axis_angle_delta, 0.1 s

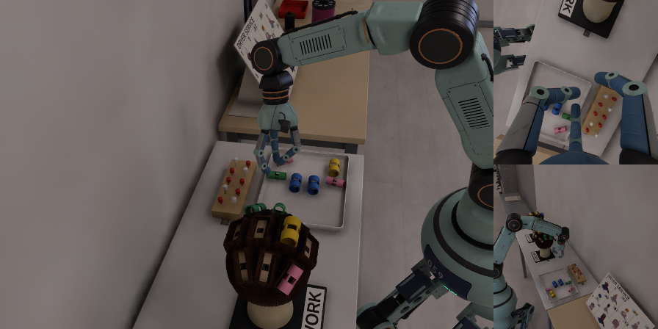R 337 -299 177, 12 33 -94, 68 -71 -16, 39, tips 0 -1 137, 36 20 146, -36 20 147. Base. Camera 738 389 867, -31 -69 -65, -89 46 -5

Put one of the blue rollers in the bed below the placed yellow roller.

position: -3.4 -3.0 -2.8; rotation: -0.74 0.56 0.38 6.5; gripper: 4.0; thumb: 0.0 0.1 0.2; index: 0.0 -0.1 0.0; middle: 0.0 0.0 0.0
